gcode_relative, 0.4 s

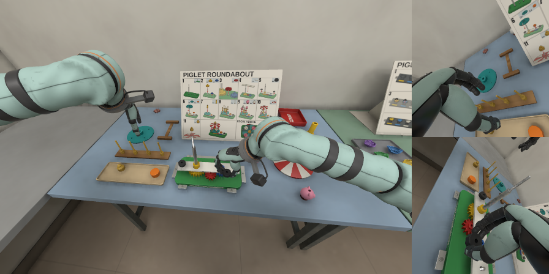R 498 23 83, 0 1 -100, 39 92 1, 20, tips 13 21 105, 20 53 105, 6 54 105. L 534 300 209, 0 0 -100, -84 -54 0, 50, tips 12 -8 105, 20 -71 105, 5 -71 105. Base. Head 11 26. Camera 229 18 469, 73 17 -67, 18 -98 -5

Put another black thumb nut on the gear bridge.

T1 G91 G1 X42.4 Y-24.9 Z-8.9 A0.0 B-0.3 C-5.9 S4.8
T2 G91 G1 X0.0 Y0.0 Z0.0 A0.0 B0.0 C0.0 S50.4
